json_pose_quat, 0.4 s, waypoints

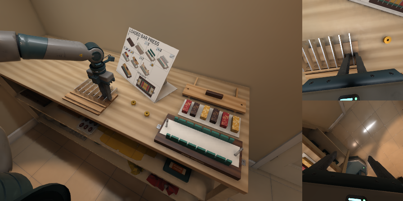R 431 -490 126, 0 0 -100, -87 -49 0, 128. L 587 416 31, 0 0 -100, -18 -98 0, 21. Base. Camera 132 23 562, 67 20 -72, 29 -96 0
{"right": {"position": [0.431, -0.490, 0.126], "rotation": [0.001, -0.863, 0.505, 0.001], "gripper": 0.128}, "left": {"position": [0.587, 0.416, 0.031], "rotation": [0.002, -0.996, 0.091, 0.000], "gripper": 0.021}, "base": [0.000, 0.000, 0.000]}

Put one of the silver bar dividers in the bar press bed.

{"left": {"position": [0.587, 0.415, 0.031], "gripper": 0.000}}
